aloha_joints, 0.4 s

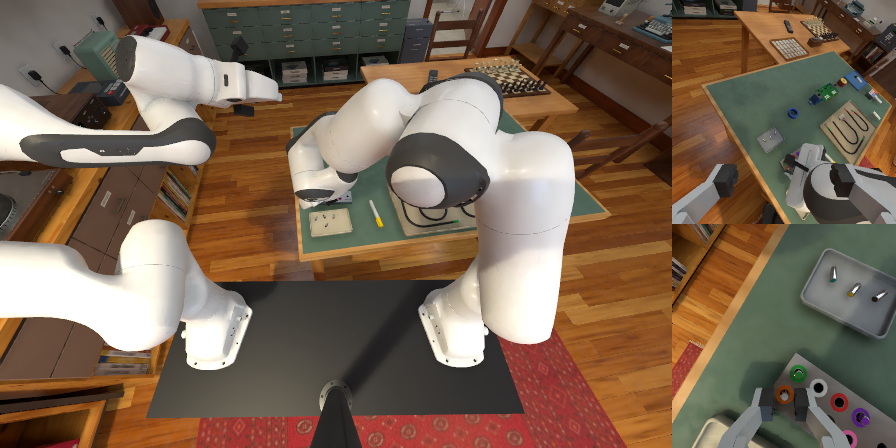R joints 64 31 -9 114 131 -9 68, 464 51 41, 42 30 -86, 59 -81 0, 17. L joints 74 -51 -59 151 -58 13 -143, 511 184 383, 61 -58 -55, -49 -81 32, 80. Camera -94 -1 701, 54 -1 -84, -1 -100 0
[1.285, -0.897, -1.023, 2.631, -1.020, 0.235, -2.494, 1.00, 1.109, 0.543, -0.150, 1.995, 2.285, -0.148, 1.194, 0.21]

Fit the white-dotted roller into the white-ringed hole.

[1.285, -0.897, -1.023, 2.631, -1.020, 0.235, -2.494, 1.00, 1.144, 0.563, -0.190, 1.994, 2.300, -0.125, 1.195, 0.21]
